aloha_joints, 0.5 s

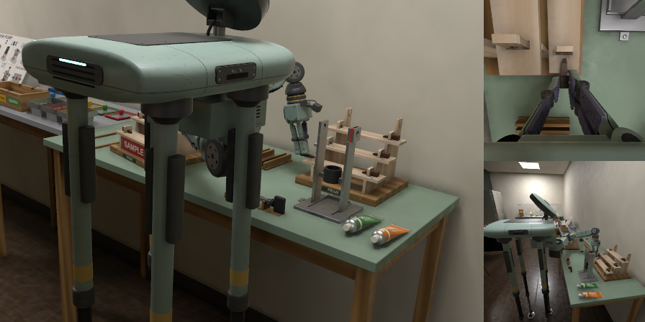R joints -68 92 67 111 68 100 42, 649 45 107, 0 -27 -96, -100 -1 0, 15. Torso joints 616. Base. Camera -803 -829 594, 75 58 -31, 62 -78 6
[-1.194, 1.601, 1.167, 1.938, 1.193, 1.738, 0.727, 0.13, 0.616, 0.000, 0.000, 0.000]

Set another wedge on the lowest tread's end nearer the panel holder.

[-1.170, 1.601, 1.180, 1.954, 1.202, 1.717, 0.693, 0.21, 0.616, 0.000, 0.000, 0.000]
